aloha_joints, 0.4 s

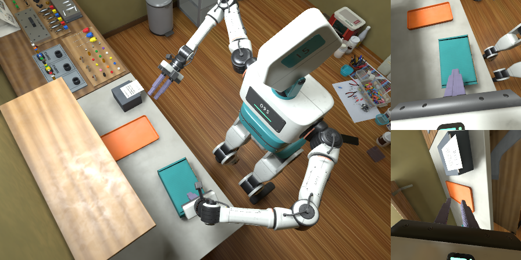R joints 71 122 -103 129 -115 -1 -48, 394 -454 930, 87 15 -47, -49 41 -77, 32. L joints 94 29 -96 71 -59 72 -61, 547 61 939, -7 -49 -87, -99 15 0, 0. Torso joints 333. Base. Camera 752 281 2120, -31 -34 -89, -80 60 4
[1.646, 0.505, -1.681, 1.242, -1.030, 1.250, -1.072, 0.00, 1.238, 2.126, -1.803, 2.258, -2.001, -0.020, -0.842, 0.25, 0.333, 0.000, 0.000, 0.000]

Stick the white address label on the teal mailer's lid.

[1.645, 0.504, -1.682, 1.241, -1.031, 1.249, -1.073, 0.00, 1.354, 2.248, -2.073, 2.016, -2.258, -0.439, -1.087, 0.25, 0.334, 0.000, 0.000, 0.000]
